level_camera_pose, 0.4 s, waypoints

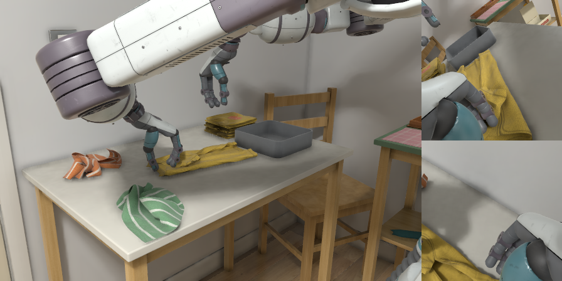R 24 254 1221, 18 96 -23, -60 29 75, 32, tips 21 32 153, 30 84 155, 6 84 155. L -142 416 1083, 2 100 3, -84 4 -55, 35, tips 22 -30 153, 30 -85 155, 6 -85 155. Camera 439, 0 30 95, 100 0 0
R506563555518596477440529575032t500500500i500500500m500500500 L465604521502600503416504445035t500500500i500500500m500500500

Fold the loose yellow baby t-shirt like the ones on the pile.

R506563555518596477440529575033 L465605521502600502416503445010t502478494i500515496m500508497
